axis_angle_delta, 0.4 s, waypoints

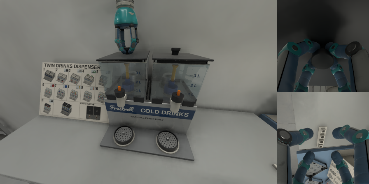R 369 -171 1017, 28 -8 -96, 91 -31 29, 42, tips 0 -28 123, 28 0 123, 0 28 123, -28 0 123. L 480 285 1080, -3 -4 -100, 91 -41 -1, 17, tips 0 14 122, 15 0 121, 0 -16 123, -15 0 122. Base. Head 30 30. Camera 154 46 1121, 75 44 -50, 51 -86 0

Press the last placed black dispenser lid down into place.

right position: 0.0 0.0 0.0; gripper: 4.3; thumb: 0.0 0.0 0.0; index: -0.1 0.0 0.0; middle: 0.0 0.0 0.0; ring: 0.0 0.0 0.0
left position: 0.0 -0.1 -0.4; rotation: 0.97 0.16 0.18 2.4; gripper: 0.2; thumb: 0.0 -3.0 -2.3; index: -3.8 0.0 -3.4; middle: 0.0 4.1 -3.8; ring: 3.9 0.0 -3.5
base: 0.0 0.0 0.0
